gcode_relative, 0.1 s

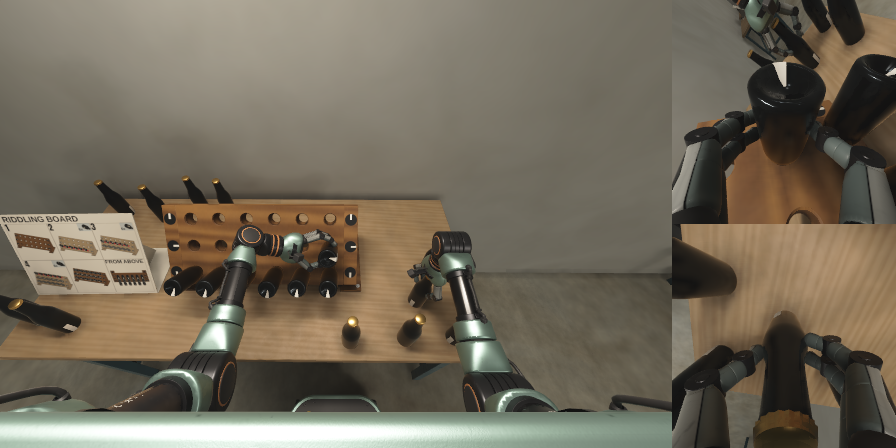R 466 -279 116, -1 0 -100, 97 25 -1, 42, tips 0 -30 145, 12 30 146, -12 30 146. L 536 25 208, 16 -87 -47, -60 29 -74, 49, tips 0 34 145, 12 -32 147, -12 -33 147. Base. Head 0 52. Camera 128 -1 862, 62 0 -78, 0 -100 0

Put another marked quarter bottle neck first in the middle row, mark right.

T1 G91 G1 X1.2 Y1.7 Z13.8 A0.5 B-0.4 C-1.0 S26.4
T1 M100 (thumb) 0.0 2.6 -1.0
T1 M100 (index) 0.0 -3.6 -1.1
T1 M100 (middle) 0.0 -3.8 -1.0
T2 G91 G1 X-1.4 Y10.8 Z5.9 A0.0 B0.0 C0.0 S53.3
T2 M100 (thumb) 0.0 3.3 0.4
T2 M100 (index) 0.0 -2.3 0.2
T2 M100 (middle) 0.0 -2.2 0.1
